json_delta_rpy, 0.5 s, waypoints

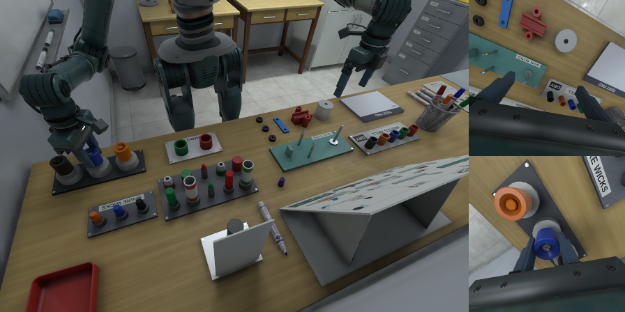R 262 -469 64, -1 0 -100, 84 -55 -1, 38. L 480 270 178, 0 0 -100, 0 100 0, 110. Base. Camera 785 -370 531, -53 38 -75, 54 84 4

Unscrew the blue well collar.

{"right": {"position": {"x": 0.0, "y": -0.6, "z": 1.2}, "rotation": {"roll": 0.5, "pitch": -0.3, "yaw": 47.0}, "grip": 0.00}, "base": {"forward": -0.1, "left": -0.1, "turn_left": 0.0}}
